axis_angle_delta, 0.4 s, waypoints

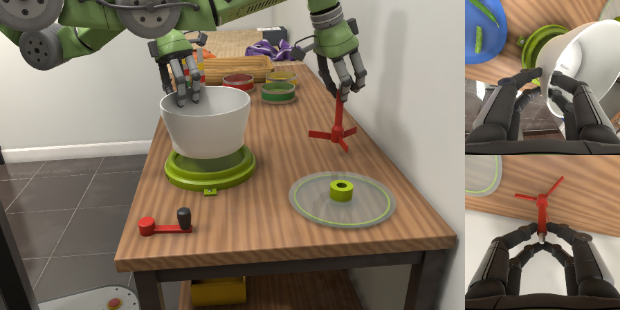R 727 -174 147, 34 1 -94, -1 100 0, 10, tips 18 -13 146, 18 13 146, -18 5 145, -18 -5 145. L 408 -49 134, 10 -36 -93, 26 -89 38, 0, tips 19 6 145, 18 -6 146, -18 -6 146, -18 6 146. Base. Camera 264 -887 410, 25 86 -44, 95 -30 -5

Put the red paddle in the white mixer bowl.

right position: 0.0 0.1 0.2; rotation: -0.32 0.94 -0.10 0.1; gripper: 0.0; thumb: 0.0 1.3 -0.6; index: 0.0 -2.0 -1.0; middle: 0.0 -1.7 -0.9; ring: 0.0 1.7 -0.9
left position: 0.0 0.0 -0.4; rotation: -0.94 -0.33 0.01 0.3; thumb: 0.1 -3.4 -2.6; index: -0.1 4.7 -4.2; middle: -0.1 4.7 -4.2; ring: -0.1 -4.7 -4.2
